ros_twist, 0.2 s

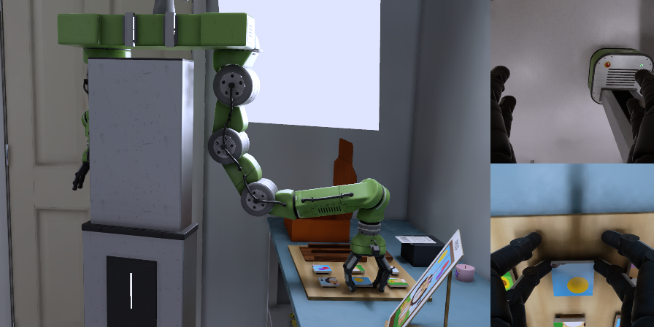R 84 -578 31, 0 1 -100, -27 96 1, 62, tips 18 -39 147, 18 39 147, -18 31 149, -18 -31 149. L 354 393 187, 0 0 -100, 0 -100 0, 126, tips 18 74 147, 18 -74 147, -18 -74 147, -18 74 147. Base. Camera -1335 -558 560, 96 22 -14, 23 -97 3

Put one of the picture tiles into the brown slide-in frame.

right_twist: {linear: {x: 0.002, y: -0.002, z: 0.018}, angular: {x: 0.00, y: 0.00, z: 0.00}}
right_gripper: {position: 0.063}
right_thumb: {thumb_x: 0.000, thumb_y: 0.000, thumb_z: 0.000}
right_index: {index_x: 0.000, index_y: 0.000, index_z: 0.000}
right_middle: {middle_x: 0.000, middle_y: 0.000, middle_z: 0.000}
right_ring: {ring_x: 0.000, ring_y: 0.000, ring_z: 0.000}
left_twist: {linear: {x: 0.000, y: 0.000, z: 0.000}, angular: {x: 0.00, y: 0.00, z: 0.00}}
left_gripper: {position: 0.126}
left_thumb: {thumb_x: 0.000, thumb_y: 0.000, thumb_z: 0.000}
left_index: {index_x: 0.000, index_y: 0.000, index_z: 0.000}
left_middle: {middle_x: 0.000, middle_y: 0.000, middle_z: 0.000}
left_ring: {ring_x: 0.000, ring_y: 0.000, ring_z: 0.000}
cmd_vel: {linear: {x: 0.000, y: 0.000}, angular: {z: 0.00}}
